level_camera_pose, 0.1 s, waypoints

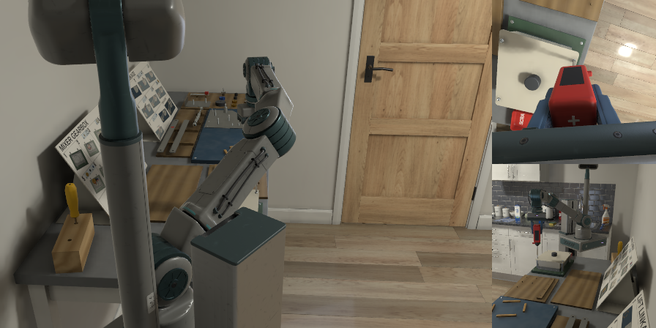R 38 584 1359, 1 100 0, 95 -1 32, 42. Base. Camera 842, 0 44 90, 100 -1 0
R509646590501600500595499532042 B500500500

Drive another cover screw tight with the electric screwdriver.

R509643590500600499592500539032
